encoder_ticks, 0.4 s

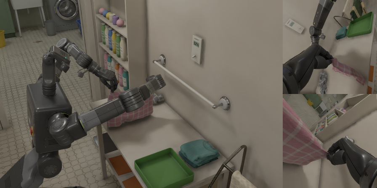R joints 121 13 -122 64 -5 32 97, 650 69 962, 30 33 -89, 7 93 37, 0, tips 16 45 122, 19 59 126, 4 57 125, -12 52 122, -27 54 109. L joints 133 49 -90 136 81 -63 49, 395 70 1029, 27 -2 -96, -68 70 -21, 0, tips 13 -50 122, 23 -53 126, 4 -53 127, -13 -47 122, -28 -49 109. Torso joints 182. Base. Camera -72 -1310 1841, 37 78 -50, 90 -44 -2
3421,2196,663,2775,1994,2413,3156,0,16,45,122,19,59,126,4,57,125,-12,52,122,-27,54,109,3557,2609,1024,3594,2969,1329,2600,0,13,-50,122,23,-53,126,4,-53,127,-13,-47,122,-28,-49,109,182,0,0,2048

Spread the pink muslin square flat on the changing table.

3359,2270,676,2787,1982,2450,3084,0,19,67,111,20,40,118,4,49,121,-12,52,122,-27,54,109,3498,2481,977,3579,2851,1342,2725,0,19,-74,109,19,-32,117,5,-42,121,-13,-47,122,-28,-49,109,183,0,0,2048
